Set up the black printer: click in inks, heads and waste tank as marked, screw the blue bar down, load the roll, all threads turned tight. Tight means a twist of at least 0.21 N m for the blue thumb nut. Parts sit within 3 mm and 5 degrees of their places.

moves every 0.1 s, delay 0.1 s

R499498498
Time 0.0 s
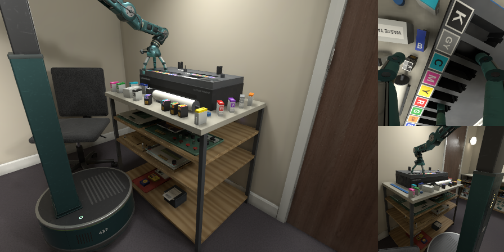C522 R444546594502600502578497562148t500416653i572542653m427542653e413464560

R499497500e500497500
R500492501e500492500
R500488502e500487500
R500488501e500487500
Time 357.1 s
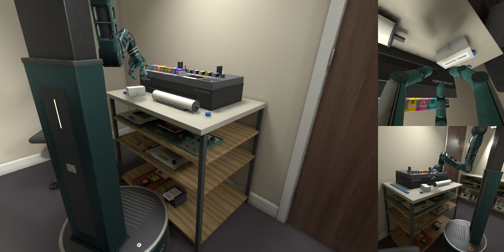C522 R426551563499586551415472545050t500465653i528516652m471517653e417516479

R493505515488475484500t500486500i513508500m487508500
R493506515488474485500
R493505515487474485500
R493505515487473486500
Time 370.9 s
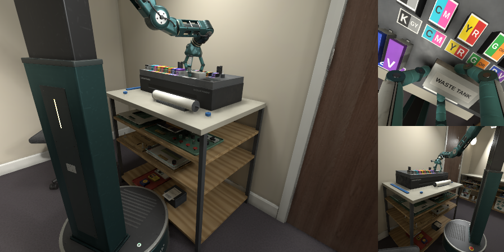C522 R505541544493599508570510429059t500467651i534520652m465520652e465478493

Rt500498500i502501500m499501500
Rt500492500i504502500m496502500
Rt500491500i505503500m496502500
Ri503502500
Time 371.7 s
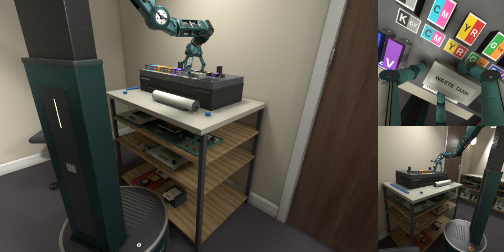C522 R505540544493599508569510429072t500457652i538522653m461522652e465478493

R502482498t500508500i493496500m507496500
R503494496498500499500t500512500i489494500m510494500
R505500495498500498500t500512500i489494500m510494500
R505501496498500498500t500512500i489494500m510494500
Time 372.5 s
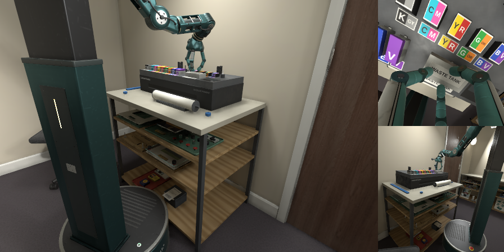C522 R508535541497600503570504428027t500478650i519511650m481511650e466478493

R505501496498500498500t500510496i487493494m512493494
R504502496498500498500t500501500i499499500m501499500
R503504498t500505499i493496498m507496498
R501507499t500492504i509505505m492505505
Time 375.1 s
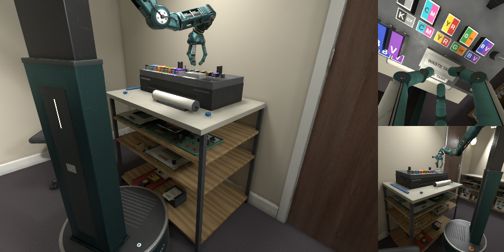C522 R510527540500600500570500428033t500475653i522512653m478513653e466477493

hold
Rt500497501i503502501m497502501
Rt500481505i516509505m484509505
Rt500461504i534520504m467519504
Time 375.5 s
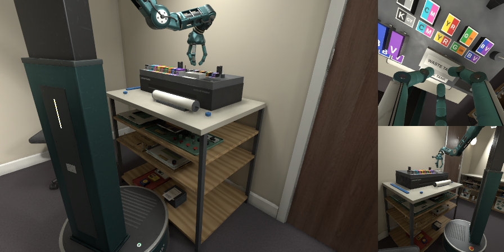C522 R510527539500600500570500428044t500470655i526515655m474515654e466477493

Rt500450500i541523500m458524500
Rt500461495i536521495m464521495
Rt500478495
Rt500491497
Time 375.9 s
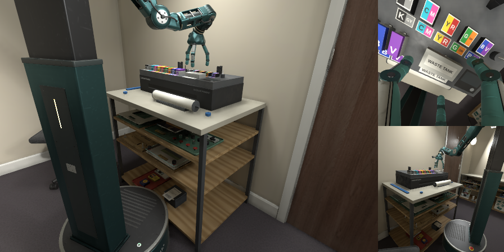C522 R510527539500600500570500428144t500419654i569540654m431540654e466477493

hold
hold
hold
R500499502t500501500m501500500
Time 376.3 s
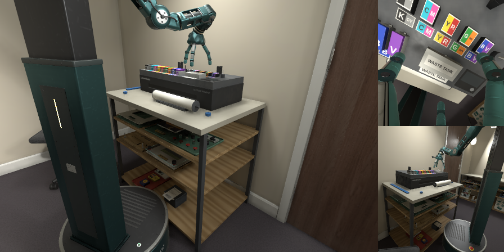C522 R510527539500600500570500428148t500415653i572542653m428542652e466477493

R499495514499502499500t500510500i495497500m506497500
R498490529499504498500t500513500i490494500m510494500
R497486542499506497500t500511500i490494500m510494500
R496483550499507496500t500507500i491495500m510494500
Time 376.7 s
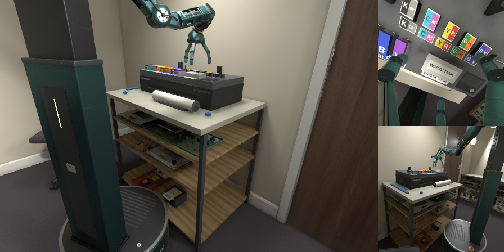C522 R510524547501600499567498426132t500426653i565537653m436537653e467474499

R495481553499509496500t500505500i491495500m510494500
R495481550499509495500t500504500i491495500m510494500
R496482544500509495500t500505500i491495500m510494500
R496485536501508496500t500507500i491495500m510494500
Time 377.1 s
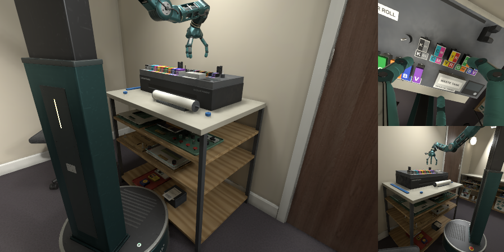C522 R509517568507600496557493418110t500433653i554531653m447530653e467464512

R497491522t500508500i491495500m510494500
R499497508t500509500i490494500m510494499
Rt500509499i490494498m510494494
Rt500508500i490494494m510494490
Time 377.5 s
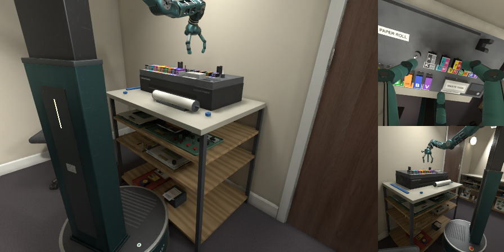C522 R509513576510599496552492415086t500443653i543525653m460523652e467461516

Rt500508500i490494489m510494486
Rt500510497i490494486m504498493
Rt500512492i496498493m503498494
Rt500512489i497498494
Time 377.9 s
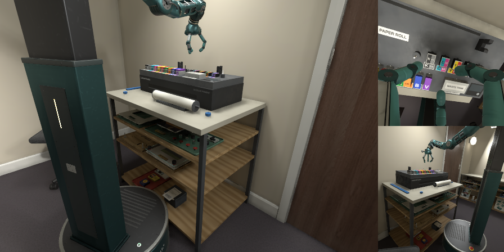C522 R509513576510599497552492415059t500455651i529517640m470517639e467461515

Rt500510489
Rt500504494
Rt500502496
Rt500502499i499499499m502499499 B493500506
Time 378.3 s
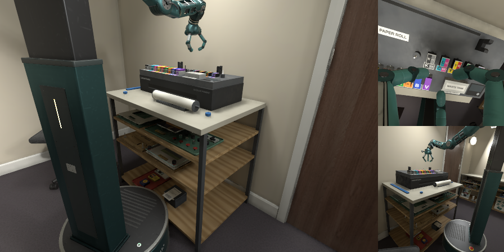C522 R509514576510599497552492415049t500466639i528516636m472516637e467461515

Rt500504501i494496497m507496497 B481500517
Rt500500499i501500500m499500500 B466499531
R496496496t500499498i502501501m498501501 B454498542
B445497550
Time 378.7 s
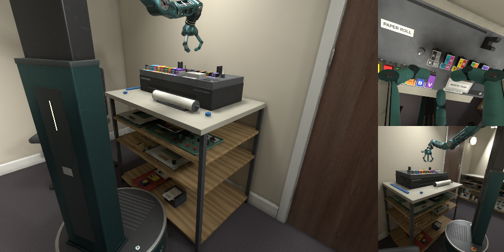C522 R495514573510599497559492419046t500468638i526515636m474515636e457461508

Rt500500499 B438497555
B435497557
B435497557
R502501501 B438497555
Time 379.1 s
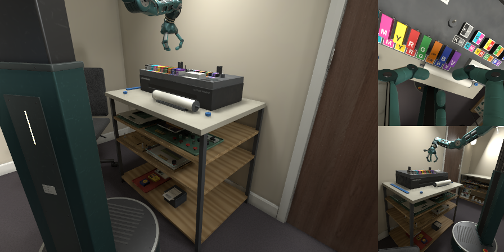C522 R464513559510599499571492430048t500468637i528516636m472516637e438461490

B445497550
B455498541
B467499529
B480499516
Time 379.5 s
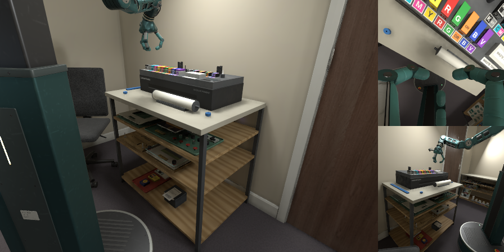C522 R444513546510599501579492439048t500468637i528516636m472516637e426462474

R503503504 B495500509
B509500513
B523500529
R498502504 B535501547
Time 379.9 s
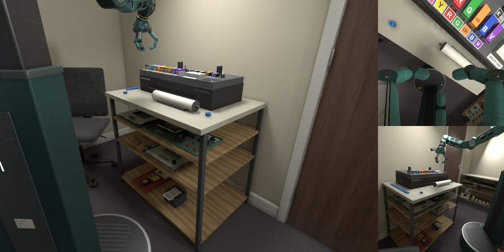C522 R437513549510600501582493443048t500468637i528516636m472516637e422462478

R496502504 B544502562
B550503570
B552503572
B551503570
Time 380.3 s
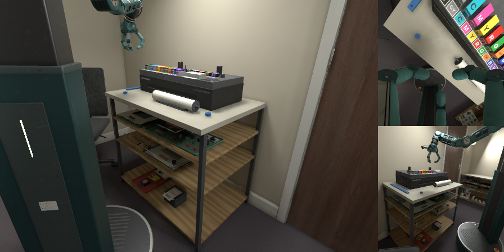C522 R409514571510599502590492457048t500468637i528516636m472516637e404461500

B546503564
B538502553
B527501536
B514501518
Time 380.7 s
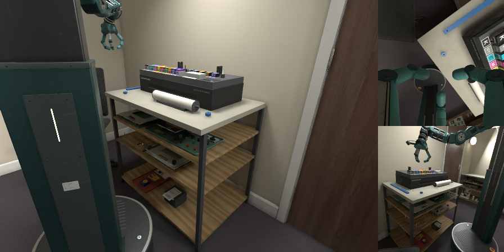C522 R376514589510599504596492473048t500468637i528516636m472516637e385461516

R503497497 B508500499
R505497497 B515500479
B530499460
R501502504 B544498445
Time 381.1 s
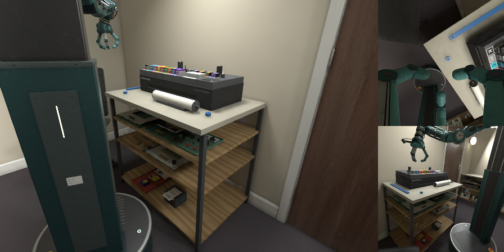C522 R380512594509599505595492469048t500468637i528516636m472516637e387461523

R499506509 B553497435
B557497431
B557497432
B551497438
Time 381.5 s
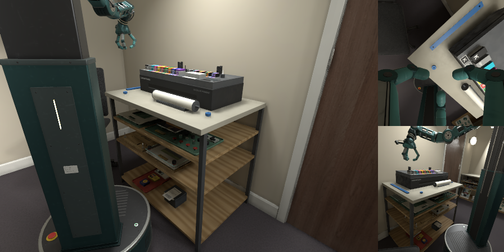C522 R402514616510599502588492454048t500468637i528516636m472516637e400461544

B541498449
B527499466
R498498497 B512500485
R496498497
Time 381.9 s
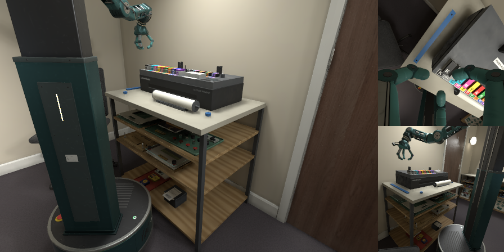C522 R424514627510600500582492443048t500468637i528516636m472516637e409461554

hold
hold
hold
hold
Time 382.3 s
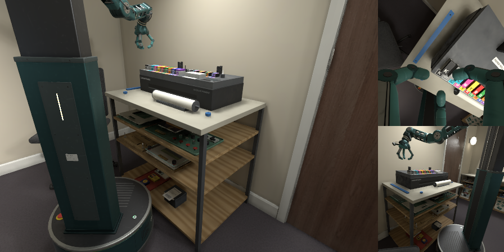C522 R422513625510599501582492443048t500468637i528516636m472516637e408461554

hold
hold
R499499499
hold
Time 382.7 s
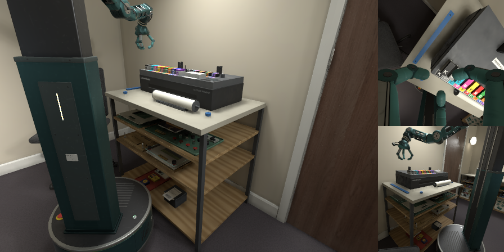C522 R423514626510599501582492443048t500468637i528516636m472516637e408461554

hold
B503500500
B510500500
B517500500
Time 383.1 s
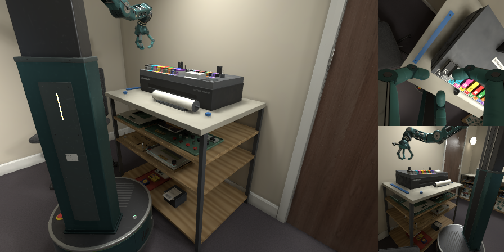C522 R423513626510599501582492443048t500468637i528516636m472516637e408461555

B516500500
hold
hold
hold
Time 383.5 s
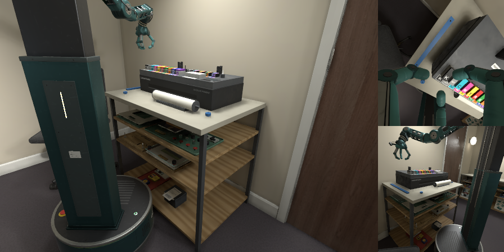C522 R423514633510599500582492443048t500468637i528516636m472516637e408461560

hold
hold
hold
hold
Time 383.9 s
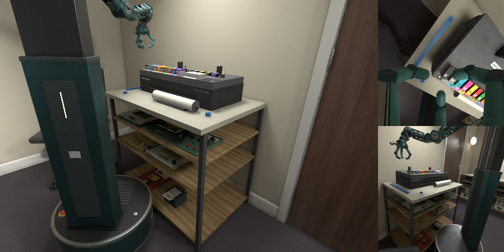C522 R423513631510599501582492443048t500468637i528516636m472516637e408461559

hold
hold
hold
R496491506501505501500
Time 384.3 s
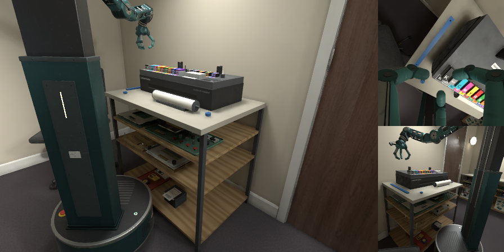C522 R423514632510599501582492443048t500468637i528516636m472516637e408461559

R492484516502510501500
R490480521502512502500
R491482518501511502500
R495488511501507501500
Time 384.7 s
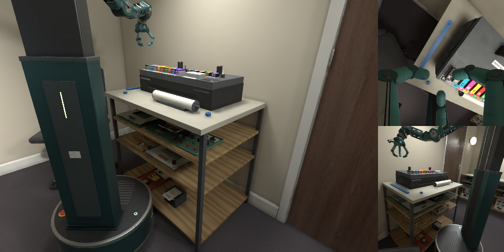C522 R420507638508600502573495432048t500468637i528516636m472516637e407457563

hold
hold
R500500499
hold
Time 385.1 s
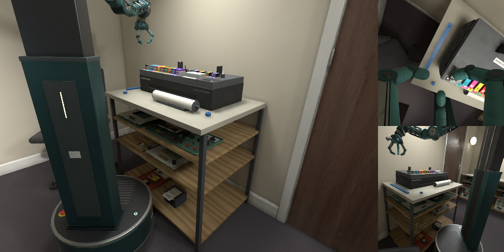C522 R419505639508600502571496429048t500468637i528516636m472516637e407456564

R500501500
R500504500e500504500
R500508500e500509500
R500513500e500514500
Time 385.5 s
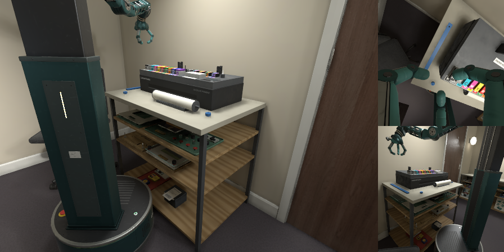C522 R419507639508600502571496429048t500468637i528516636m472516637e407458564

R500517500e500518500
R500521500e500522500
R500525500e500524499
R500528500e500524499
